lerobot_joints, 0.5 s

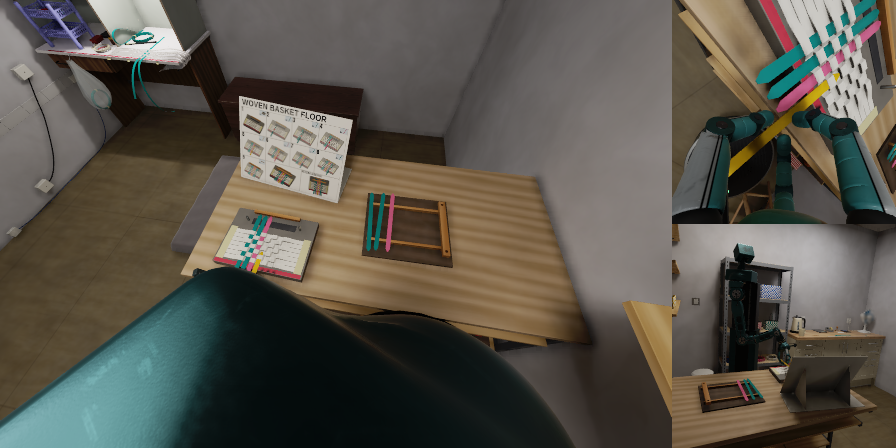R joints -103 3 111 2 -79 123, 56 400 42, 45 27 -85, 81 -53 26, 26, tips 0 -23 152, 17 10 151, -19 11 152. Torso joints 705. Base. Head 44 58. Camera 79 48 766, 38 37 -85, 70 -71 0
{"j1.pos": -103.5, "j2.pos": 3.3, "j3.pos": 110.9, "j4.pos": 2.3, "j5.pos": -79.2, "j6.pos": 123.2, "grip.pos": 18, "thumb_x.pos": 0.0, "thumb_y.pos": -22.6, "thumb_z.pos": 152.0, "index_x.pos": 17.3, "index_y.pos": 10.0, "index_z.pos": 151.2, "middle_x.pos": -19.1, "middle_y.pos": 11.0, "middle_z.pos": 151.9, "t1.pos": 705.4, "forward.pos": 0.0, "left.pos": 0.0, "turn_left.pos": 0.0, "pan.pos": 44.4, "tilt.pos": 58.2}

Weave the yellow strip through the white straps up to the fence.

{"j1.pos": -116.1, "j2.pos": 0.8, "j3.pos": 113.1, "j4.pos": -4.5, "j5.pos": -79.2, "j6.pos": 134.5, "grip.pos": 14, "thumb_x.pos": 0.0, "thumb_y.pos": -19.2, "thumb_z.pos": 150.9, "index_x.pos": 15.2, "index_y.pos": 8.6, "index_z.pos": 150.4, "middle_x.pos": -14.6, "middle_y.pos": 8.3, "middle_z.pos": 150.7, "t1.pos": 705.4, "forward.pos": 0.3, "left.pos": -0.1, "turn_left.pos": 0.0, "pan.pos": 44.4, "tilt.pos": 58.2}
